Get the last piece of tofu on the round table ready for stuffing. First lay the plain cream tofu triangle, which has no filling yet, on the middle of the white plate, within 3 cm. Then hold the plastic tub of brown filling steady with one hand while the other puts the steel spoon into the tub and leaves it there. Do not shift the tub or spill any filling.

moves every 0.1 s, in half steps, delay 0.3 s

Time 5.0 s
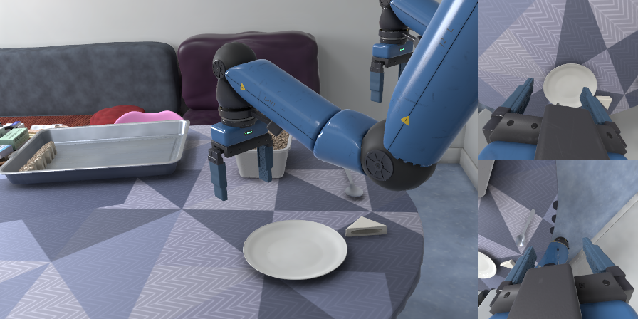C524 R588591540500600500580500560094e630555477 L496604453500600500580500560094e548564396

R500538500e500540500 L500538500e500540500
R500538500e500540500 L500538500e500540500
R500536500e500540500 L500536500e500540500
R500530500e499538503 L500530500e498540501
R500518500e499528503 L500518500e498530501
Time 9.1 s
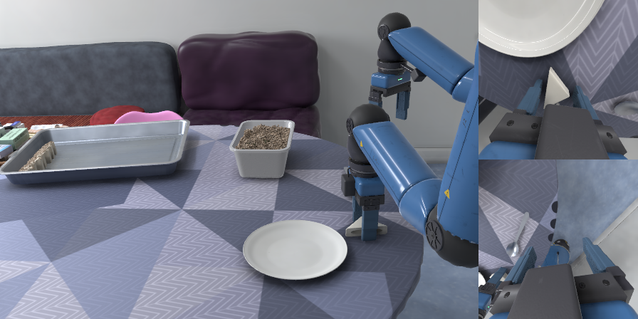C524 R588608540500600500580500560094e630575477 L556638466500600500497500600062e570589387

hold
hold
hold
L500496500
L500478500
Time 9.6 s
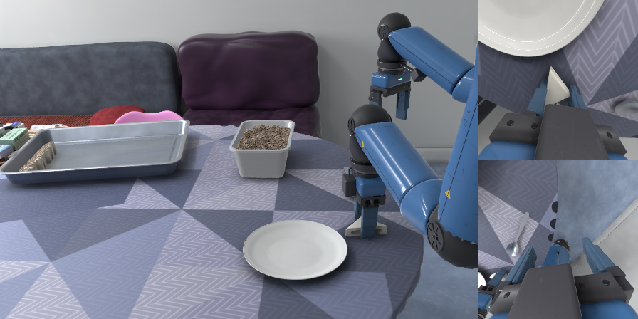C524 R588608540500600500580500560094e630575477 L556638466500600501497499600035e570589387

L495460498
L475454489
L452458476
L434474468
L422492463
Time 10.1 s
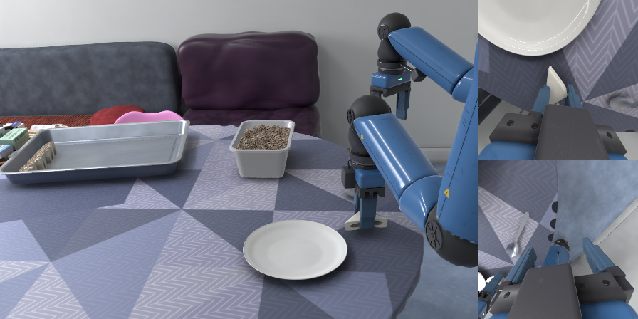C524 R588608540500600500580500560094e630575477 L555632465500600501497499600031e570589387

L418502461
L418502461
L418502461
L422500463
L439500473
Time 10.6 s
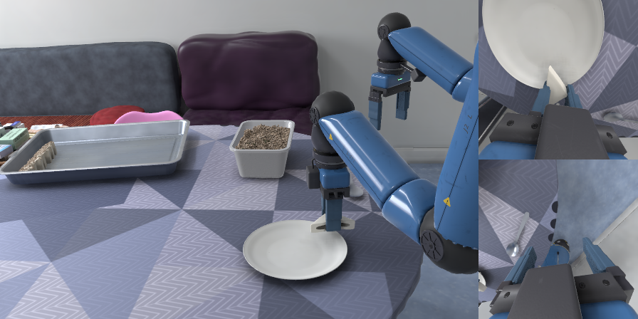C524 R588608540500600500580500560094e630575477 L537628457500600501497499600031e567590385

L459500480
L481500490
L495500498
hold
hold
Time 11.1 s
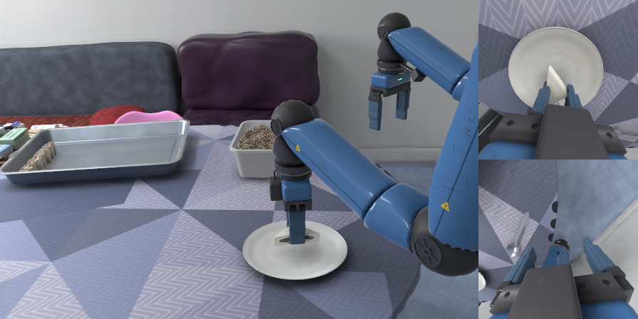C524 R588608540500600500580500560094e630575477 L519628448500600501497499600031e563589384

L500516500
L500530500499502498500
L500534500
L500530500498500501525
L502518499
